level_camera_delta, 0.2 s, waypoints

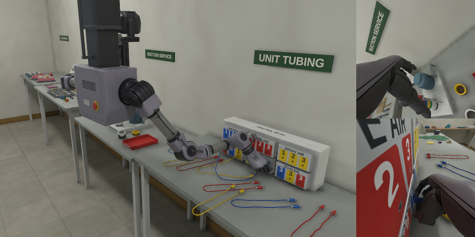R 471 704 1305, 44 83 34, 45 12 -88, 0, tips 10 41 105, 22 60 109, 5 45 63, -12 43 56, -28 40 51. L -364 434 1973, -18 94 30, -60 14 -79, 96, tips 15 12 123, 26 -105 124, 5 -106 125, -16 -106 122, -40 -102 103. Base. Camera 730, 0 31 95, 100 -1 0

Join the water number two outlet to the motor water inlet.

R509493516502499498501t511525483i498469475m500500500r500500500l500500500 L503498504500500500500 B500500500
